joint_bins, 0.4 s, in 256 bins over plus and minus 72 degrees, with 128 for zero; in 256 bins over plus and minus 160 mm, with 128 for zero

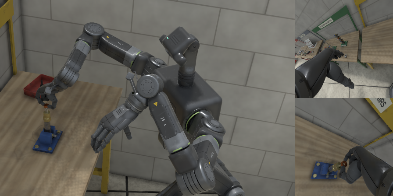R joints 114 55 -109 113 -115 97 -70, 480 -322 195, 0 0 -100, 57 -82 0, 9, tips 17 30 107, 18 63 108, 6 45 63, -10 42 56, -22 42 51. L joints 112 49 -53 105 84 -115 51, 418 245 458, 0 0 -100, -100 0 0, 96, tips 15 12 123, 21 -106 124, 4 -106 125, -13 -107 122, -28 -104 102. Torso joints 276. Base. Camera 852 1203 1381, -40 -71 -58, -90 43 10

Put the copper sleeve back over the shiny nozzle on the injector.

126 128 127 128 126 127 129 0 128 128 128 128 128 128 128 128 128 128 128 128 128 128 128 128 128 128 128 128 128 128 255 128 128 128 128 128 128 128 128 128 128 128 128 128 128 128 128 128 128 128
